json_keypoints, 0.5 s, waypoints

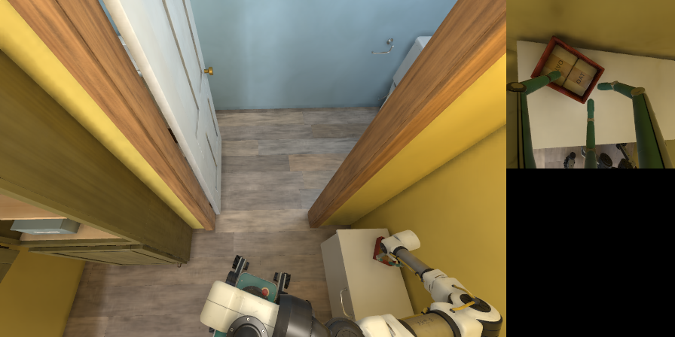R 449 -598 574, -7 -22 -97, -100 7 6, 66, tips 0 -73 199, 20 11 199, -19 11 200. Base. Camera 97 10 1816, 45 16 -88, 33 -94 -1
{"arm": {"points": [457.5, -571.9, 691.0, 491.9, -601.2, 571.7, 406.0, -595.3, 576.7], "thumb": [0.0, -73.3, 199.3], "index": [19.6, 11.3, 199.4], "middle": [-19.5, 11.4, 199.6]}, "base": [0.0, 0.0, 0.000]}

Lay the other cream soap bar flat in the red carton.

{"arm": {"points": [447.5, -546.9, 771.9, 482.0, -576.1, 652.6, 395.9, -570.2, 657.6], "thumb": [0.0, -73.4, 199.3], "index": [19.9, 11.2, 200.1], "middle": [-19.7, 11.6, 199.7]}, "base": [0.0, -0.1, 0.000]}
